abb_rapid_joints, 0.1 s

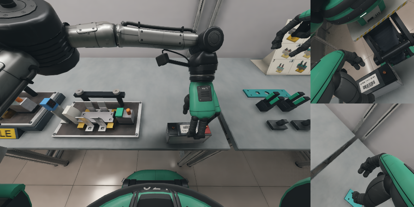R joints 144 84 -114 96 95 -76 2, 497 -439 273, -1 -1 -100, 98 18 -1, 42, tips 15 18 124, 24 76 126, 6 75 125, -10 40 66, -22 39 59. L joints 109 3 -98 88 138 -86 -96, 296 -108 132, 0 0 -100, 100 6 0, 66, tips 15 -7 124, 24 -87 125, 6 -87 125, -10 -40 66, -21 -39 59. Torso joints 240. Base. Head 0 45. Camera 136 -1 435, 61 0 -79, 0 -100 0
T_ROB_R: MoveAbsJ [144.0,83.7,-113.6,96.1,95.4,-75.7,2.3], vmax, fine, tool0;
T_ROB_R: g_MoveTo 42.0;
T_ROB_R: Set_thumb [14.9,18.4,124.0];
T_ROB_R: Set_index [24.1,75.5,125.5];
T_ROB_R: Set_middle [6.1,75.3,125.4];
T_ROB_R: Set_ring [-10.2,40.1,65.8];
T_ROB_R: Set_little [-21.7,39.4,59.4];
T_ROB_L: MoveAbsJ [108.6,2.5,-98.0,87.7,138.5,-86.2,-96.4], vmax, fine, tool0;
T_ROB_L: g_MoveTo 65.8;
T_ROB_L: Set_thumb [15.3,-6.6,124.1];
T_ROB_L: Set_index [24.0,-87.4,125.4];
T_ROB_L: Set_middle [6.3,-87.4,124.9];
T_ROB_L: Set_ring [-9.7,-40.0,66.1];
T_ROB_L: Set_little [-20.9,-38.8,59.2];
Set_torso [240.2];
Set_base [0.0,0.0,0.0];
Set_head [0.1,44.7];

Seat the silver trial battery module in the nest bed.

T_ROB_R: MoveAbsJ [143.8,83.7,-113.7,96.1,95.4,-75.4,2.3], vmax, fine, tool0;
T_ROB_R: Set_thumb [15.1,18.0,124.0];
T_ROB_R: Set_index [24.1,76.4,125.5];
T_ROB_R: Set_middle [6.1,76.0,125.4];
T_ROB_R: Set_ring [-10.3,40.1,65.7];
T_ROB_R: Set_little [-21.2,39.4,58.9];
T_ROB_L: MoveAbsJ [108.1,-0.3,-97.8,85.5,138.0,-86.8,-97.2], vmax, fine, tool0;
T_ROB_L: g_MoveTo 66.2;
T_ROB_L: Set_thumb [15.3,-6.7,124.1];
T_ROB_L: Set_middle [6.5,-88.0,124.9];
T_ROB_L: Set_ring [-9.8,-40.1,65.5];
T_ROB_L: Set_little [-20.6,-38.9,59.1];
Set_torso [241.8];
